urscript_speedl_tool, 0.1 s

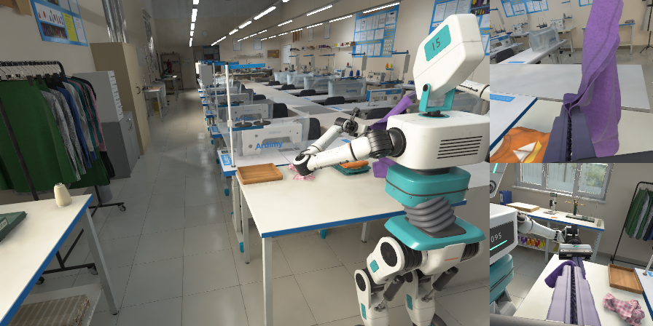R 851 240 1431, -90 28 -33, -35 0 94, 3. L 662 414 1417, 78 32 53, 56 0 -83, 3. Base. Camera 743, -2 37 93, 100 5 0

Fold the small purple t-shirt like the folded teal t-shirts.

speedl(in_tool([-0.003, -0.001, 0.025, -0.06, -0.04, 0.00]), a=5) # right
rq_move(244) # right
speedl(in_tool([0.030, -0.015, -0.113, -0.09, -0.24, 0.07]), a=5) # left
rq_move(253) # left
set_base([0.000, 0.000, 0.00])
